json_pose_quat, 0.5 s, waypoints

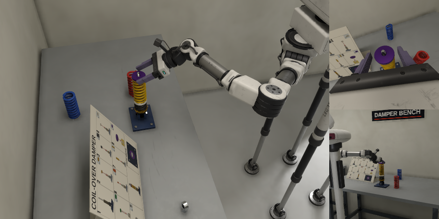R 843 -144 1043, 84 -20 -50, -23 -97 1, 72. Base. Camera 1057 861 1937, -20 -65 -73, -95 30 0
{"arm": {"position": [0.843, -0.144, 1.043], "rotation": [0.060, 0.859, -0.098, 0.498], "gripper": 0.072}, "base": [0.000, 0.000, 0.000]}

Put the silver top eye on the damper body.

{"arm": {"position": [0.797, -0.092, 1.053], "rotation": [0.045, 0.874, -0.091, 0.476], "gripper": 0.062}}
